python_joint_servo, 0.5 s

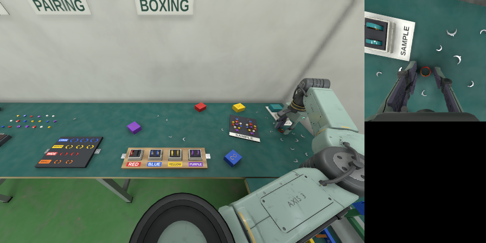R joints 76 96 -89 54 -92 91 -123, 670 -540 22, 2 -13 -99, -98 -19 0, 37. Torso joints 574. Base. Head 0 45. Camera 237 0 506, 71 0 -71, 0 -100 0
arm.servo_j([1.331, 1.683, -1.550, 0.940, -1.608, 1.581, -2.154])
arm.gripper.move(0.037)
torso.move(0.574)
base.move(0.000, 0.000, 0.000)
head.move(-0.002, 0.785)

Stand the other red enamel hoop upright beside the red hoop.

arm.servo_j([1.338, 1.682, -1.547, 0.950, -1.607, 1.576, -2.150])
arm.gripper.move(0.021)
